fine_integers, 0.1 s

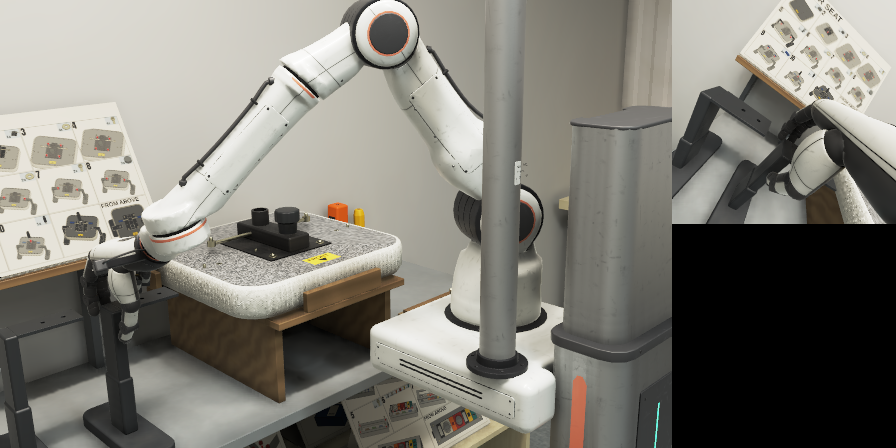R 510 479 237, 31 0 -95, 95 0 31, 66, tips 21 23 176, 34 110 178, 9 110 178, -14 58 94, -30 56 84. Base. Camera -692 1026 748, 72 -64 -27, -67 -74 -3
51025,47897,23688,20507,20572,3261,6617,2132,2295,17640,3385,11047,17824,903,11037,17782,-1396,5754,9370,-3005,5563,8439,0,0,0

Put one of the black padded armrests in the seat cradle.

51032,47900,23741,20507,20579,3268,6431,2139,2581,17641,3383,10795,17825,900,10784,17785,-1408,5762,9285,-3050,5545,8478,12,-9,-4
